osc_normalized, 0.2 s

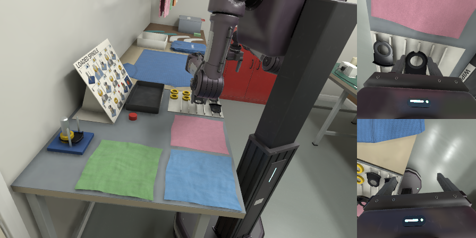R 494 -214 148, 0 0 -100, 0 -100 0, 110. L 318 90 61, 0 -1 -100, 36 93 0, 57. Base. Camera -538 678 606, 73 -41 -55, -42 -90 12

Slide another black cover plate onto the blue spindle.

[0.000, 0.000, 0.000, 0.000, 0.000, 0.000, -1.00, 0.049, 0.153, 0.022, -0.008, -0.004, 0.214, 0.14, 0.000, 0.000, 0.000]
